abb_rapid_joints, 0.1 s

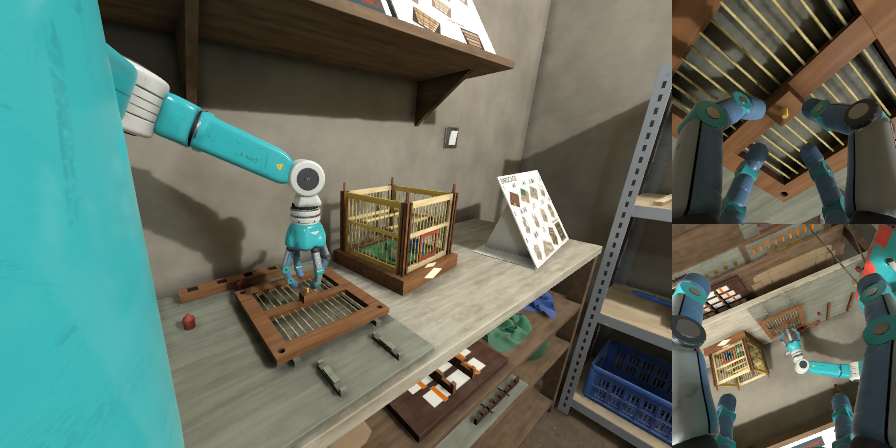R joints 62 63 -20 109 124 -97 -49, 368 -202 435, -15 62 -77, -39 68 62, 126, tips 0 -73 123, 72 0 123, 0 72 123, -72 0 123. L joints 34 88 -57 96 -92 65 18, 372 532 86, -1 0 -100, 100 0 -1, 42, tips 0 27 123, 28 0 123, 0 -28 123, -28 0 123. Torso joints 513. Base. Head 55 16. Camera 130 77 354, 55 79 -28, 82 -57 0
T_ROB_R: MoveAbsJ [61.6,62.7,-20.2,108.8,124.1,-96.6,-48.6], vmax, fine, tool0;
T_ROB_R: g_MoveTo 126.1;
T_ROB_R: Set_thumb [0.0,-72.6,123.2];
T_ROB_R: Set_index [72.4,0.0,123.3];
T_ROB_R: Set_middle [0.0,72.4,123.3];
T_ROB_R: Set_ring [-72.4,0.0,123.3];
T_ROB_L: MoveAbsJ [33.9,87.5,-57.3,96.4,-92.2,65.1,17.6], vmax, fine, tool0;
T_ROB_L: g_MoveTo 41.6;
T_ROB_L: Set_thumb [0.0,27.2,122.8];
T_ROB_L: Set_index [27.6,0.0,123.1];
T_ROB_L: Set_middle [0.0,-27.8,123.5];
T_ROB_L: Set_ring [-27.9,0.0,123.2];
Set_torso [513.3];
Set_base [0.0,0.0,0.0];
Set_head [55.0,16.1];

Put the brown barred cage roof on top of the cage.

T_ROB_R: Set_thumb [0.0,-72.5,123.2];
T_ROB_R: Set_middle [0.0,72.3,123.3];
T_ROB_L: MoveAbsJ [33.7,86.8,-57.5,95.8,-92.7,64.8,17.6], vmax, fine, tool0;
T_ROB_L: g_MoveTo 41.8;
T_ROB_L: Set_thumb [0.0,27.4,123.6];
T_ROB_L: Set_index [27.7,0.0,123.1];
T_ROB_L: Set_middle [0.0,-27.9,123.4];
T_ROB_L: Set_ring [-28.0,0.0,123.1];
